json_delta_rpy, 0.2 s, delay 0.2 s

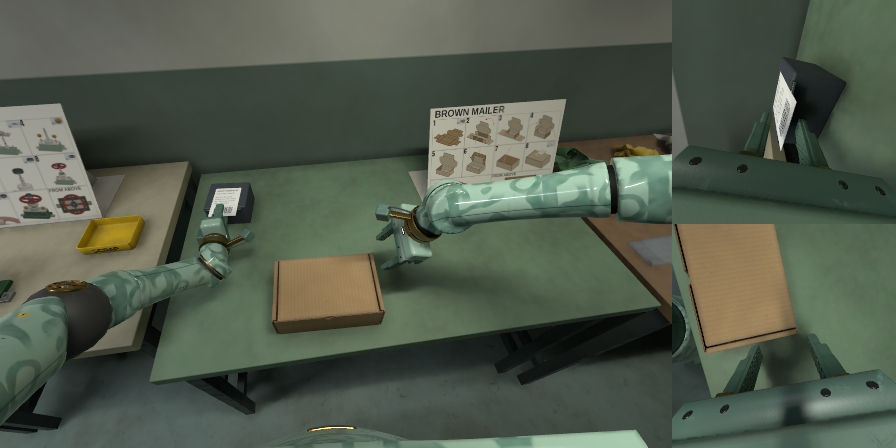R 478 -130 138, 20 38 -90, 97 5 24, 61. L 664 294 78, 97 15 -19, -19 0 -98, 33. Base. Camera 113 -3 672, 64 -3 -76, -4 -100 0

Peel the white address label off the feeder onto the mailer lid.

{"left": {"grip": 0.00}}
